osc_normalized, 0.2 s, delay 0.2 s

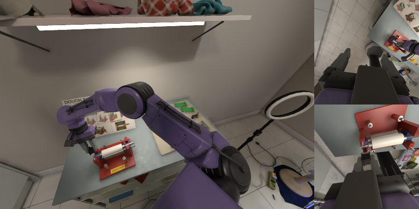R 525 26 188, -25 8 -97, -35 -94 1, 25. L 550 301 475, 0 0 -100, 0 -100 0, 94. Base. Head -42 42. Camera 113 -56 717, 55 -50 -67, -67 -74 0

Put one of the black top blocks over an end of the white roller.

[-0.003, 0.003, -0.018, 0.000, 0.000, 0.000, 1.00, 0.000, 0.000, 0.000, 0.000, 0.000, 0.000, -1.00, 0.000, 0.000, 0.000, 0.000, 0.000]
